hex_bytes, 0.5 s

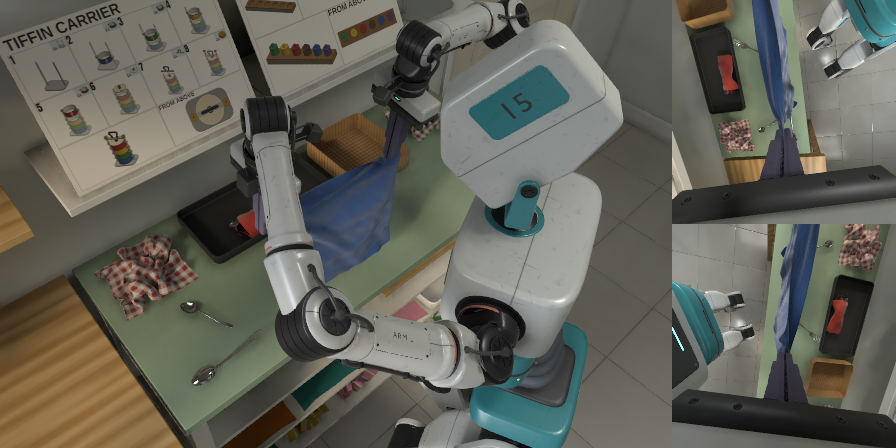R 117 776 911, -9 99 11, -65 -14 75, 2. L -125 775 706, -10 99 11, 64 15 -75, 2. Base. Camera 1942, 0 74 67, 100 0 0

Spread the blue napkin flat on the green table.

7C96738DA89D809803FFF8449948D877280E7FBFA2800800800
